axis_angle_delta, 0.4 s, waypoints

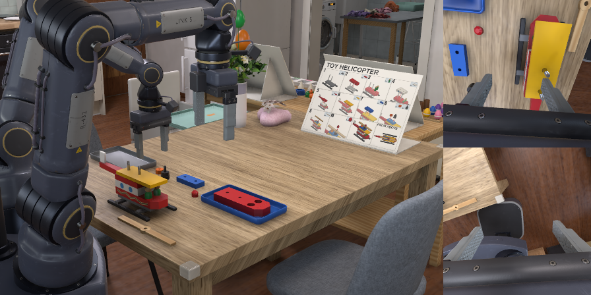R 385 -203 357, 0 0 -100, 0 -100 0, 110. L 449 270 155, 0 0 -100, -96 -26 -1, 77. Base. Camera -161 -1186 693, 47 82 -32, 87 -50 0

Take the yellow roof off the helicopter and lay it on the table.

right position: 0.0 0.0 0.0; rotation: -0.15 -0.99 0.00 0.1
left position: -4.8 -2.1 0.1; rotation: -0.25 0.97 -0.01 0.4
base: 0.0 0.0 0.0
